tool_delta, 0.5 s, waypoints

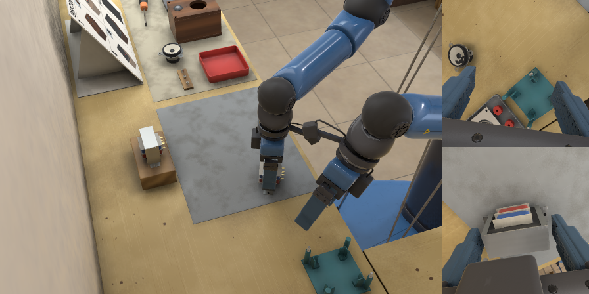R 95 864 728, -1 100 0, 11 0 99, 87. L 158 727 514, -40 91 -15, 55 36 75, 94. Camera 908, -2 73 68, 100 2 0

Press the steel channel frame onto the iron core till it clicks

R499501493500500500501 L500500500
